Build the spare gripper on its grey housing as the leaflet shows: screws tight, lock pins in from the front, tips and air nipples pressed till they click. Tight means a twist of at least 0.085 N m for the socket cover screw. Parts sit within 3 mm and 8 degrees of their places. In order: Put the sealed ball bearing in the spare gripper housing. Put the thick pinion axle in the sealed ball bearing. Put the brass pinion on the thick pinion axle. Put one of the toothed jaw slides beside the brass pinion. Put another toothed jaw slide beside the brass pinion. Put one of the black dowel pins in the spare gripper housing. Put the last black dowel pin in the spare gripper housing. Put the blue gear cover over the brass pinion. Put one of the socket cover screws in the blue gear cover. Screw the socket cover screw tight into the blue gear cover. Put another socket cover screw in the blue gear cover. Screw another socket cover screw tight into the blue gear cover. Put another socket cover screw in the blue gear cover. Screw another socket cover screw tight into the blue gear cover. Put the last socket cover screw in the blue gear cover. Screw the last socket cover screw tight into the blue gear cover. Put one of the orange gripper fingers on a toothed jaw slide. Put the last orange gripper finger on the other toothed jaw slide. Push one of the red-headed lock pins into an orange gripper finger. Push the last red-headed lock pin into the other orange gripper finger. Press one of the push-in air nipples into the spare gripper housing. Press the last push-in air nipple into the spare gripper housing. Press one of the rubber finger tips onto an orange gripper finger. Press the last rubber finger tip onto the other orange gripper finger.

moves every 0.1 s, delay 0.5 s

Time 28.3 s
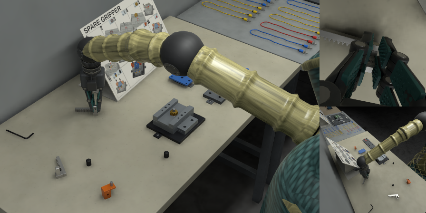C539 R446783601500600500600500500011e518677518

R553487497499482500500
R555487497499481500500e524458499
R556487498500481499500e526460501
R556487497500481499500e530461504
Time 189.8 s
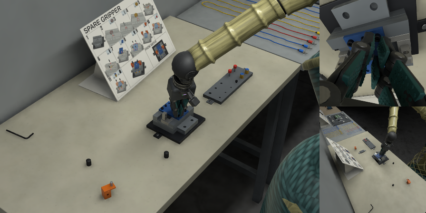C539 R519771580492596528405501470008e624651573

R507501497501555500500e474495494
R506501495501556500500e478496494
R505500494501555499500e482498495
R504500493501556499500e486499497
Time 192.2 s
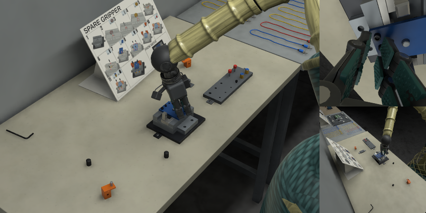C539 R523770578527596512460500592017e606646568

R494501500500449501483e529511508
R496501499500466500500e521509506
R498501499500487500500
hold
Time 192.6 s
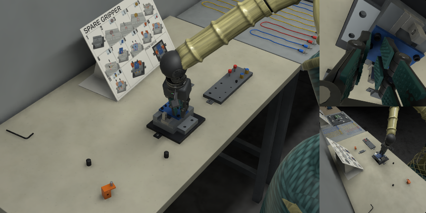C539 R521770580510596528405501531017e613648570

R500501500500502501500
R503501501500519501500
R505501501500540500500e476491494
R506501500500551499500e470491493
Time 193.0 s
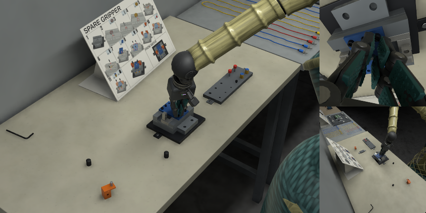C539 R519770580492596528404501471008e624651573

R507501498501555500500e470492493
R507501497501556500500e473494493
R506501495501556500500e476496494
R505501494501556499500e480498496
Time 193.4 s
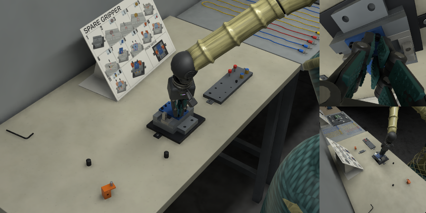C539 R520770580496596529401500489008e623651573

R504501493501556499500e485499497
R503501493501555500500e490499497
R502501493501555500510e494499498
R500501495500539499509
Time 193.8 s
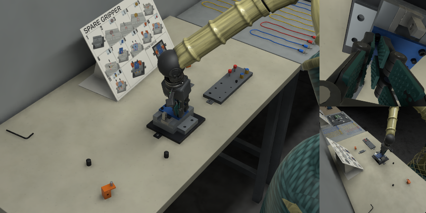C539 R522770579519596522424500565008e611648570

R500501498500516499500
hold
R501501499500500500500
R501501501500484500500
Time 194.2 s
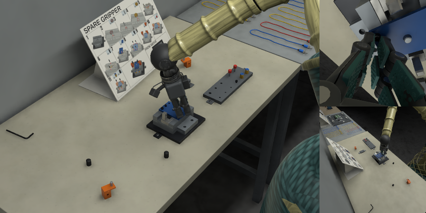C539 R524770576529596501498500600008e606647568

R501500505500461500500e501501501
R500500506500448500500e505502502
R498500506500446499500e509502503
R496499506500445500500e512502503
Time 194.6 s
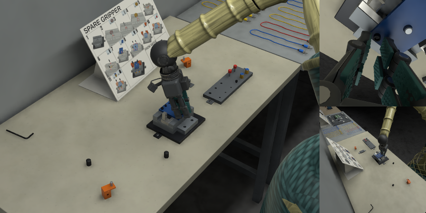C539 R523770576529596494522500598016e605647568

R495499505500445500500e517501504
R495499503501446500500e522503505
R494499502500446501500e526506506
R493500501500447500500e529509508
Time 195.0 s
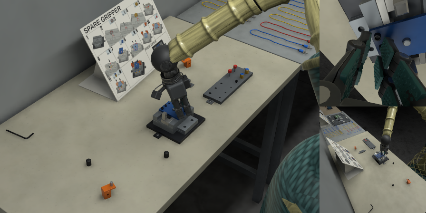C539 R524771578527596510464500593017e606647568

R493501500500447500483e530512509
R495502499500461500500e524510507
R499501499500484501500e512505503
R500501500500497501500
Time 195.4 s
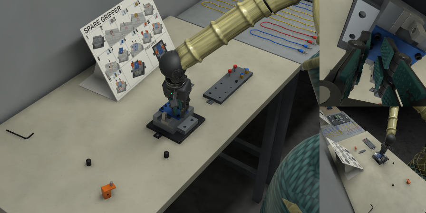C539 R522770580514595527410500544017e613648570

hold
R502501501500515500500
R504501501500536500500e477492495
R506501500500549499500e471491493
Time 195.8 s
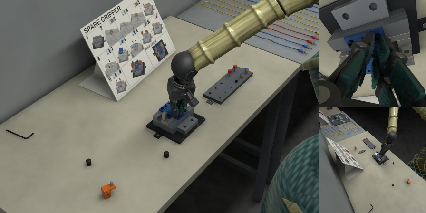C539 R519771580492595529404501471008e624652574

R507501499500554500500e470492492
R507501497501555500500e473494493
R506501496501555500500e475497495
R505501495501556499500e479497496
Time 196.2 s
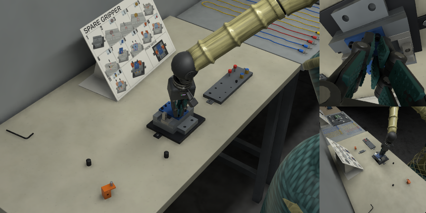C539 R519771580496596529401500486008e624652573

R504501494501556499500e483498496
R503501493501556500500e489499497
R502501493501555500500e494499498
R501501494500543499500e497499499
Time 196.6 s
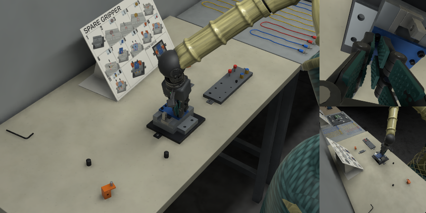C539 R522771579518596523421500562008e612648570

R500501497500521499500e498499499
hold
hold
R501501499501500500510
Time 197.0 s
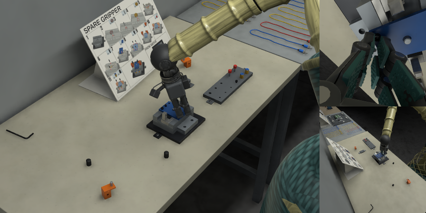C539 R524771577529596502494500600008e606648569

R501501500500500500509
hold
R500501500
R500501500500496499500
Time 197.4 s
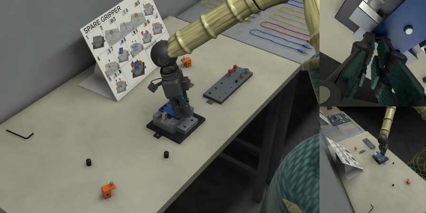C539 R523771576528596493522500598008e605648569

R500500502500477500500e499502501
R500500505500457500500
R500499507500448500500e506501501
R498500506500445500500e510502503
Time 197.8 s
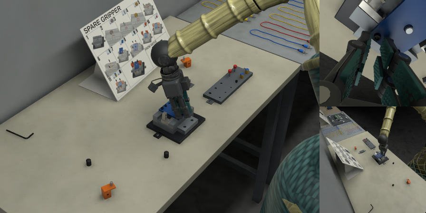C539 R524771576528596493522500598016e605647569

R496499505501446500500e514502504
R494499504501446500500e518502504
R494499503500446500500e523504505
R493500502500445500500e527506507
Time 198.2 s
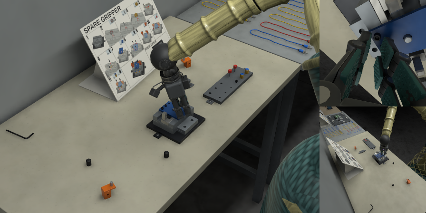C539 R524771577529596503488500599016e605647569

R493501501500446501500e530509508
R494501500500450501483e530511508
R496501499500468500500e519508505
Re508505503
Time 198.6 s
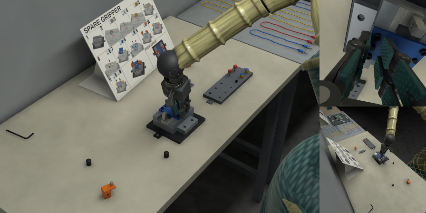C539 R522771580515595526413500549017e611649570

hold
R500501500500503500500
R502501500500520500500
R505501500500540500500e477491494
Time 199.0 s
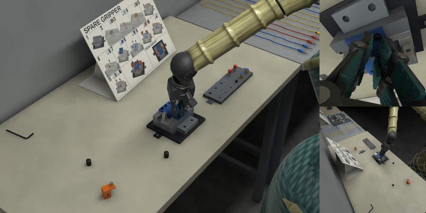C539 R519771580495595529402501480012e623652574

R506501500500549500500e474492494
R506501498500551500500e474493494
R506501497501552500500e475494494
R506501496501552500500e479496495
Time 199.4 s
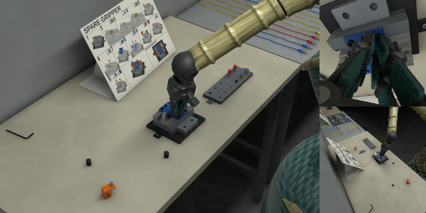C539 R519771580493595529403501475008e625653574

R505501495501551500500e482497496
R504501494501551500500e485498496
R503501493501551500500e489499497
R502501493501549499500e492499498
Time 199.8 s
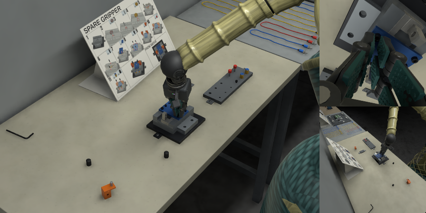C539 R522771580514596526411501546008e615650571

R501501496500532499500
hold
R500501499501503500500
hold
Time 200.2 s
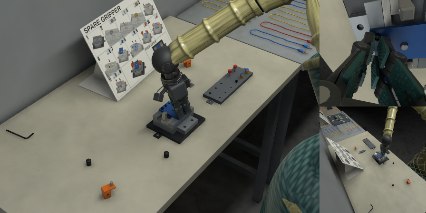C539 R523771578527596509467500595008e608649570

hold
R500501499500500499510
R500501499500500499509
R500501500
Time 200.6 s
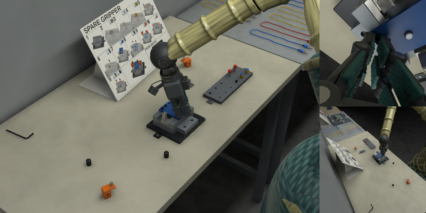C539 R524771576529596499504500600008e606648569

hold
R500501500500499500500
R500500502500483500500
R500500505499465500500e505502502
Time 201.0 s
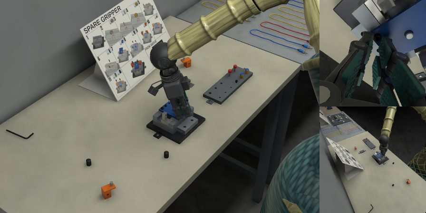C539 R524771576530596499504500600017e605648569

R499500505499457500500e508503503
R498500505500455500500e510501503
R497500504501454500500e512501503
R495501503501457500483e514501503
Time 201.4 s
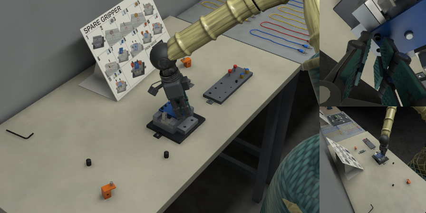C539 R524771576530596501500499600016e605648569

R497501502500472500500
hold
hold
R500500499500503500500
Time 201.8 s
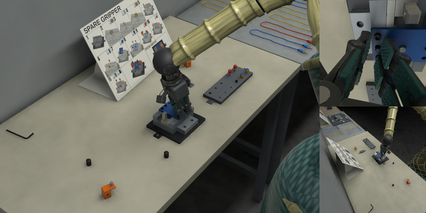C539 R523771579524596518439500579017e608649570

R502500498500522500500
R504500496500544500500e486498497
R504500494500555500500e487500498
R503499493501555500500e490500498
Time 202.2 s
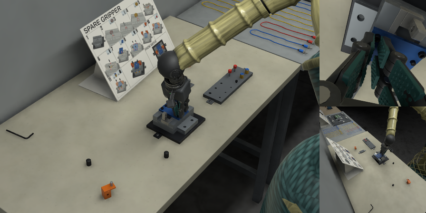C539 R522771580516595525416500554008e612649571

R502499495501536500500
hold
R501500499500503500500
hold
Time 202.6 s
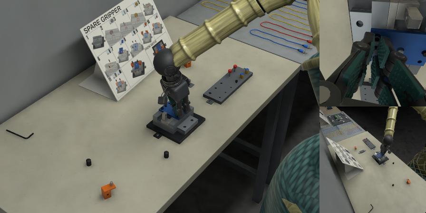C539 R523771579523596518439501579008e609649570

R501500499500501499510
R501500499500501499509
R501501500500500500500
hold
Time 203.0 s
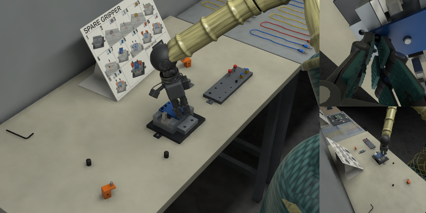C539 R523771577529596504487500599009e606649569

hold
hold
R501496500
R501490500
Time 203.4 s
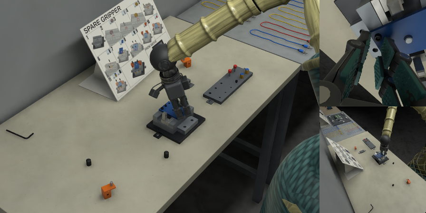C539 R524771576529596504488500599017e606648569

R502480501
R505475506499499502508e520493499
R518483522498497506500e542504508
R532496539497496510500e562515514
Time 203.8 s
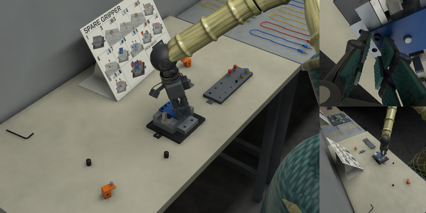C539 R524771577529596504488499599017e606648569

R540504547497495512500e570523514
R540507547497494513500e571529512
R539506546497494513500e569534509
R539506546498495512500e565536505
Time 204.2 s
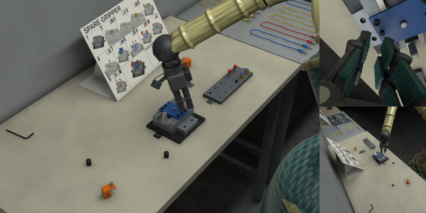C539 R525763578528596504487500599018e611645568

R539507547498495512500e560539502
R539507547497495512500e555541500
R539506546497494512500e549541498
R538507546498494512500e542539496
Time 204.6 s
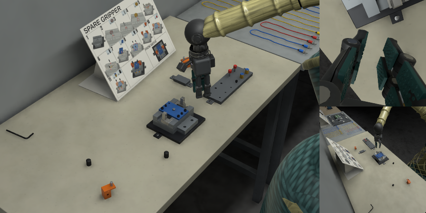C539 R543764600508600499478503598026e640655574

R535511542498495511500e532535496
R530515536498496510500
R518517522499498506500
R507517508500499502500
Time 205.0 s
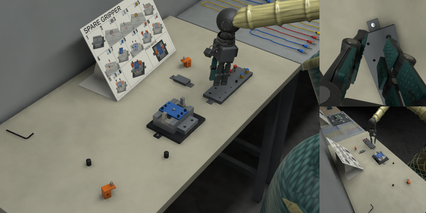C539 R560767621489599494470503595026e667672576

R500511500
R497505497
hold
R497499496
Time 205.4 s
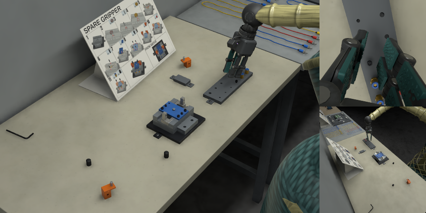C539 R575773639474596488463501593026e682688575

hold
R498499497
hold
hold
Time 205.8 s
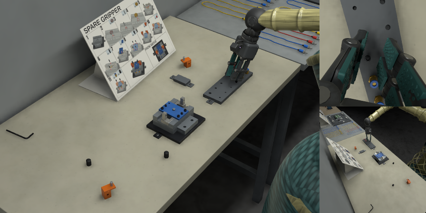C539 R576778641473596488462501592026e682690575

R500501499
R500501499
hold
hold
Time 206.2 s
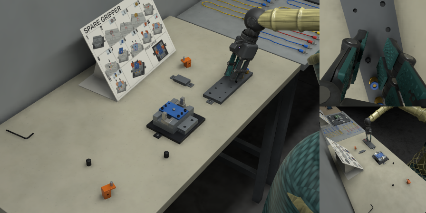C539 R575778640473596489462500592026e682689575

hold
R502506501
R502509501
R501509501
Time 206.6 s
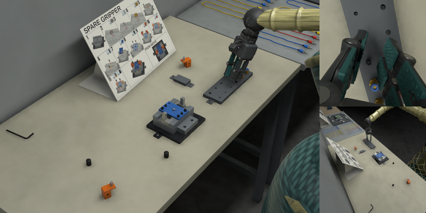C539 R575777639474596489462500592026e682689575

R499507500
hold
hold
hold
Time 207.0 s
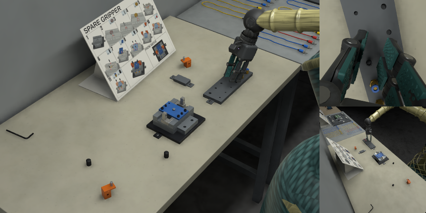C539 R575778639474596489462500592026e682690576

R498499497500500500474
hold
R499499498
hold
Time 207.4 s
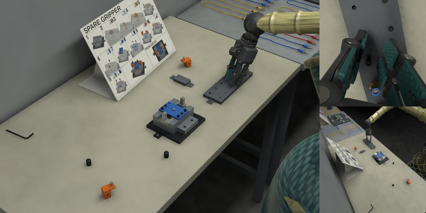C539 R576782640473596488462501592026e681690576

hold
hold
hold
hold
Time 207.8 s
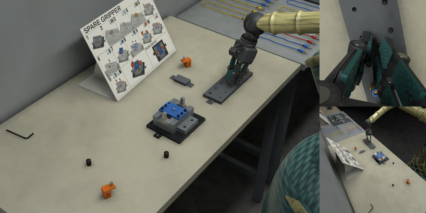C539 R575782640473596488462501593009e681690576

hold
R500500499500500500518
hold
hold
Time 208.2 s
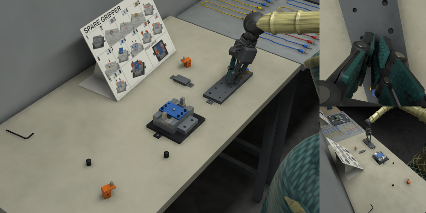C539 R575781640473596488462501592008e681690576

R500500500
hold
hold
hold
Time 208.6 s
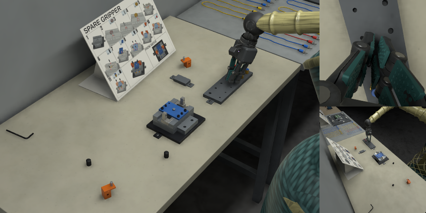C539 R575781640473596489462500592008e681690576

hold
R501500500
R501499500
hold
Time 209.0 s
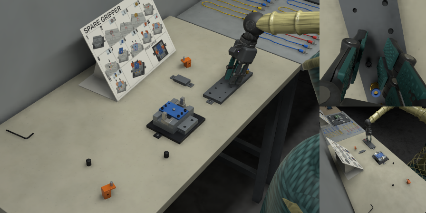C539 R575782640473596488462501592026e681690576

hold
R499499499
hold
R499497499
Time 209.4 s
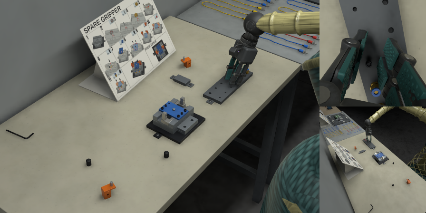C539 R575782640473596488462501592026e681691576

R499493499
R500488499
R500483499
R499484499
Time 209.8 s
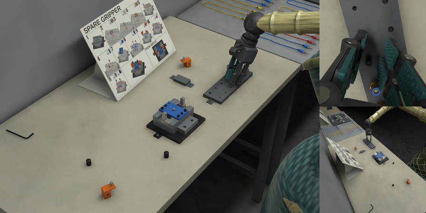C539 R575782640473596488462501592026e681691576

R499491499
R499499499
R500505499
R500508499
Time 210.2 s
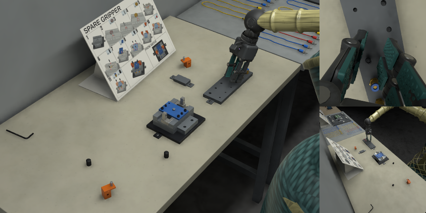C539 R576778640473596488462501593026e682690575

R500506500
R500504500
hold
hold
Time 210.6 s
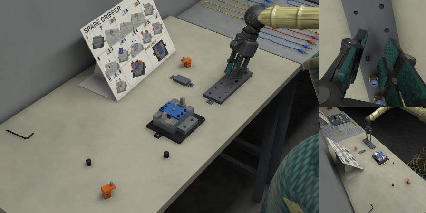C539 R575775640473596488462501592026e682689575

hold
hold
hold
hold
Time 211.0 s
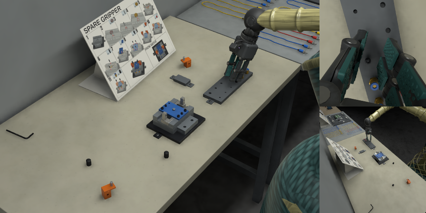C539 R575778640473596488462501592026e682689575

R498498498
hold
hold
hold
